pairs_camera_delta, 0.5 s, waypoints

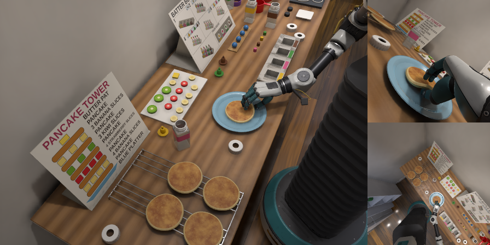R 259 -61 1159, -53 60 60, -84 -25 -49, 21, tips 15 29 124, 23 63 125, 6 66 125, -10 40 66, -22 39 60. Base. Camera 1760, -4 -63 -77

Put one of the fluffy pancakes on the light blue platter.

position x=+22 y=-13 z=-12 grip=+4 thumb thumb_x=+0 thumb_y=-2 thumb_z=+0 index index_x=+0 index_y=+4 index_z=+0 middle middle_x=+0 middle_y=+1 middle_z=+0 ring ring_x=+0 ring_y=+0 ring_z=+0 little little_x=+0 little_y=+0 little_z=+0 | base forward=+0 left=+0 turn_left=+0.0
